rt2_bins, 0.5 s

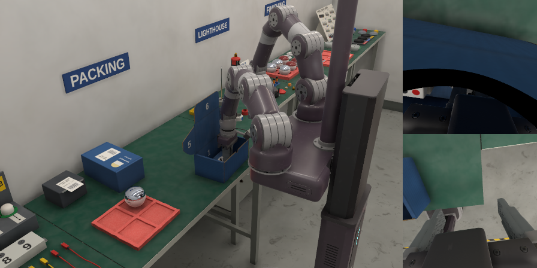R 363 -366 164, 1 -1 -100, 2 -100 1, 94. L 394 -149 18, 1 0 -100, 1 -100 0, 14. Base. Camera -308 1108 911, 49 -73 -47, -84 -54 -3

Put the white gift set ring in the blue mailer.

0 128 128 128 128 128 128 0 128 128 128 129 128 128 255 128 128 128
